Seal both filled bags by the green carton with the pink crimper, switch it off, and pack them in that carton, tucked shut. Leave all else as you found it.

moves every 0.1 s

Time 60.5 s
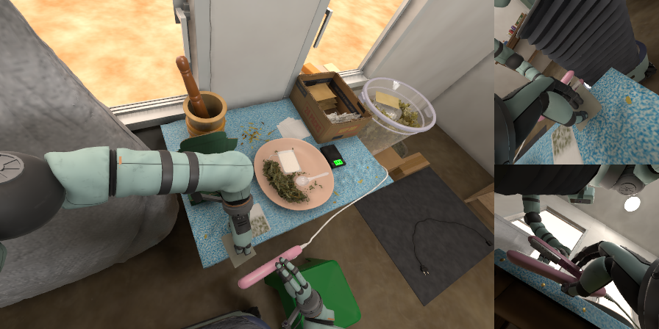C558 R541632259432500573501400501037t511513604i520563605m505563605e598600190 L513629274500600501457499590013t512473604i518447605m504447605e444556270 E483530

R519498504 L491502503499483500500
R519498507500502500500 L490502502499483500500
R519499508 L490502502499483500500
R518499507500502500500 L491502502499483499500
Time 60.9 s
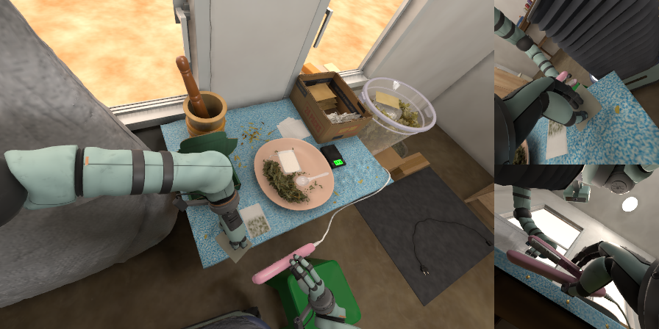C558 R550632262434500575501400501037t511513604i520563605m505563605e601599191 L509629276500600500434500576013t512473604i518447605m504447605e435556269 E483530

R511499505 L491502502500483499500
L491502502500484500500
L491502502499484500500e486497497
L491502502499483500500
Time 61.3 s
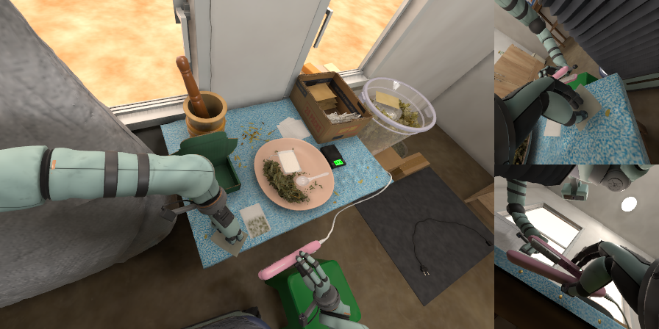C558 R553632263435500576501400501037t511513604i520563605m505563605e602599192 L506629278500600500417500556012t512472604i518447605m504447605e427554268 E483530

L494502500500482500500
L497502497500482500500
L499502496500482500500
L499502495499482500500
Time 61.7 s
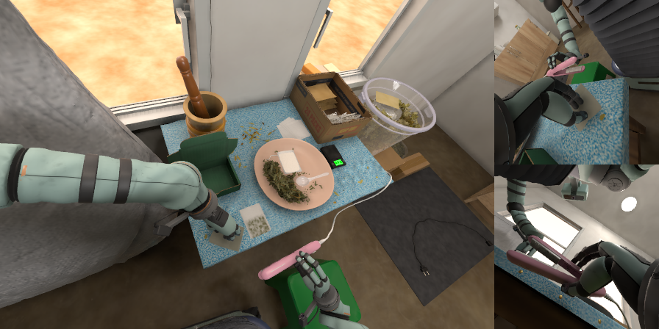C558 R553632263435500576501400501037t511513604i520563605m505563605e602599192 L504629278500600501405500531013t511472604i518447605m504447605e422550267 E483530

L499502495499482499500e501485503
Rt500506500i500498500m500498499 L500503496500482500500e509477506
R500498499 L500503496500481501500e516474507
L500503493499482500500e505491502
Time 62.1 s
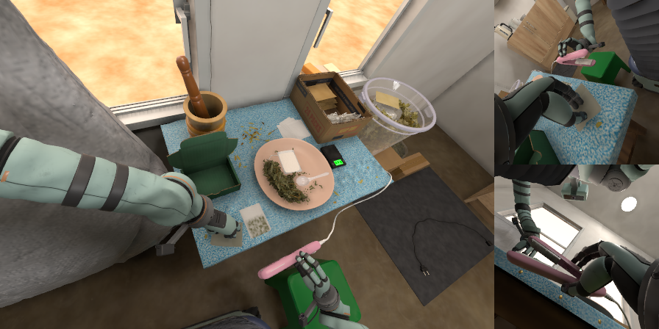C558 R553632263435500576501400501037t511513604i520563605m505563605e602599192 L504629278500600501400500507013t510473604i518448605m504447605e426538270 E483530

L500503492499483499500i500499501
L500503494499482499500
L500503496500481500500
L500503496500481500500i500499500m500501500
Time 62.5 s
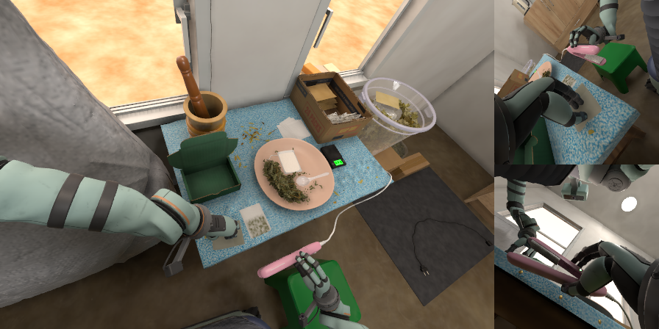C558 R553632263435500576501400501037t511513605i520563605m505563605e602599192 L504629276500600500403500476013t510473604i518448605m504447605e418549266 E483530

L501503496500481500500
L501503497500482500500
L500502498500489499500
L500502498t503501500
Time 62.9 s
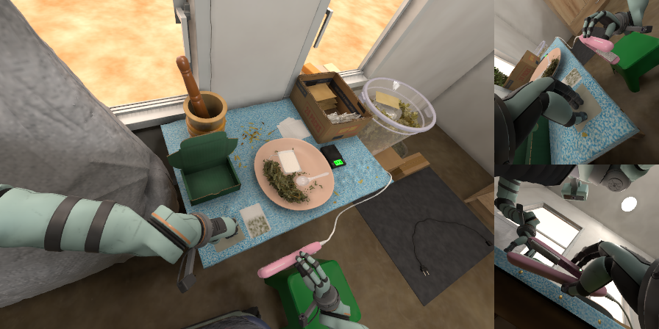C558 R553632263435500576501400501037t511513605i520563605m505563605e602599192 L505629275500600500411500454013t510473604i518448605m504448605e414559262 E483530

hold
hold
hold
L501502497500492500500
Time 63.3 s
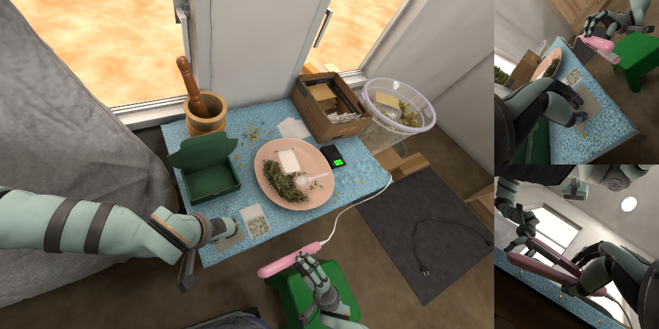C558 R553632263435500576501400501037t511513605i520563605m505563605e602599192 L505629275501600500411500454013t511474604i518448605m504448605e414559261 E483530

L501502496500484500500
L501502496500481500500
L502502497500481500500
L502502497500482500500
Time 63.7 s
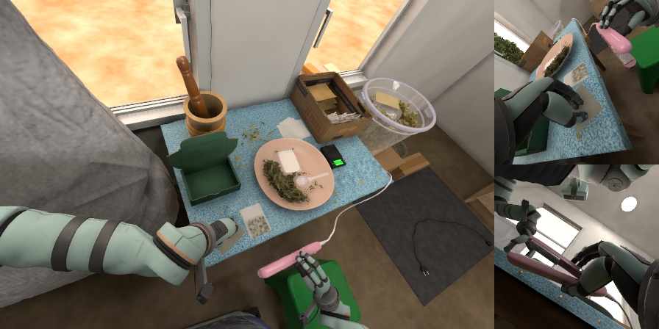C558 R553632263435500576501400501037t511513605i520563605m505563605e602599192 L505629275501600500426500433013t511474604i518448605m504448605e415568258 E483530

L501502498500482500500e509518495
L499502500500481500500
L496502503500482500500
L494502504500482500500
